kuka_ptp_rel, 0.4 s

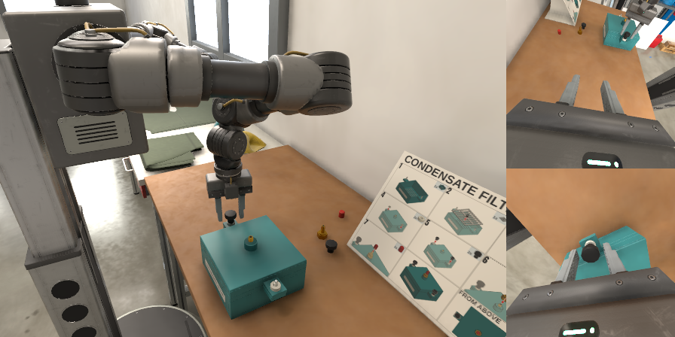R joints 86 14 -121 134 -69 -24 -52, 311 -154 930, 0 -2 -100, 98 -19 0, 46. L joints 79 60 -103 100 -29 36 48, 488 240 1035, -2 -85 -53, -100 1 1, 40. Torso joints 856. Base. Camera 81 -813 1454, 36 80 -48, 91 -41 0

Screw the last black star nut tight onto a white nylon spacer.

R: PTP_REL {A1 1.85, A2 0.14, A3 0.87, A4 1.63, A5 -0.44, A6 1.62, A7 1.09}
